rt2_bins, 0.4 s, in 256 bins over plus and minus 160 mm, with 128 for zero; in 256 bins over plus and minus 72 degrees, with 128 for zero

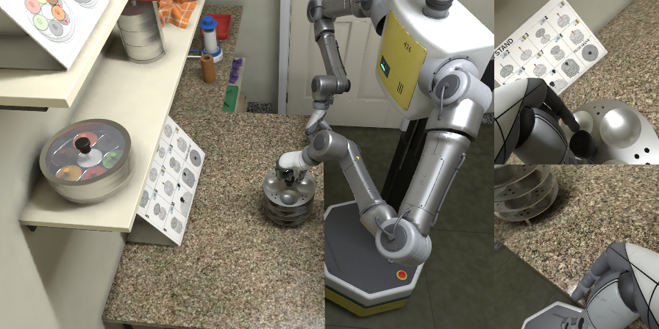R 246 -126 910, -42 55 -72, 88 5 -47, 13, tips 15 30 134, 16 72 136, 7 47 80, -11 44 71. L 462 85 1037, 0 0 -100, -88 47 0, 23, tips 14 -23 134, 16 -79 135, 7 -47 80, -11 -43 71. Base. Camera 746 899 2141, -11 -63 -77, -97 22 -4

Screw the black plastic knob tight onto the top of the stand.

0 128 128 128 128 128 128 223 128 128 128 128 128 128 128 128 128 128 128 128 128 128 128 128 128 128 217 129 124 128 128 134 128 128 128 128 128 128 128 128 128 128
